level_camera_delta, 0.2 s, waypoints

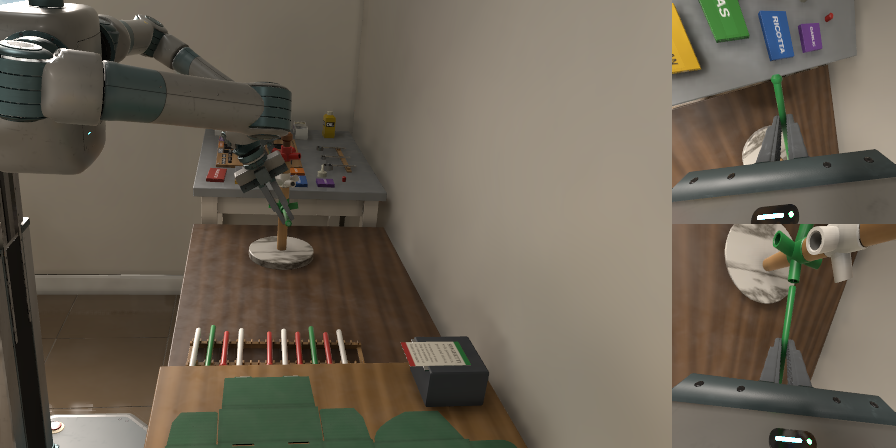R -83 620 1539, 49 87 6, 85 -49 20, 11. L -120 613 1850, 49 87 5, 87 -49 1, 11. Base. Camera 803, 3 38 93, 100 -8 0

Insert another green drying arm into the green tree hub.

R500500500500500500489 L500505495500500500489 B500500500
